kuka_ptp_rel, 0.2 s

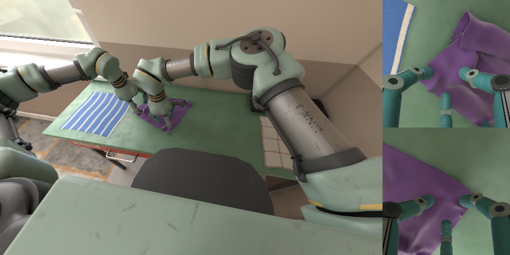R joints 101 -19 -110 75 -101 85 89, 423 188 777, 6 -3 -100, -91 40 -7, 43, tips 0 -29 147, 26 15 147, -26 15 147. L joints 89 65 -94 108 -119 87 -18, 489 343 778, 17 -12 -98, 79 -58 20, 43, tips 0 29 147, 25 -15 147, -26 -15 147. Torso joints 219. Base. Head 10 56. Camera 95 16 1243, 55 9 -83, 17 -99 0

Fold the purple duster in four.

R: PTP_REL {A1 0.00, A2 0.02, A3 -0.02, A4 -0.06, A5 0.02, A6 0.00, A7 -0.09}
R: GRIP(41.7)
R: SET_middle({middle_x 1.2, middle_y -1.3, middle_z 0.0})
L: PTP_REL {A1 -0.01, A2 -0.08, A3 0.02, A4 -0.10, A5 0.01, A6 0.01, A7 -0.02}
L: GRIP(41.8)
L: SET_thumb({thumb_x 0.0, thumb_y -1.1, thumb_z 0.0})
L: SET_middle({middle_x 1.1, middle_y 1.1, middle_z -0.1})
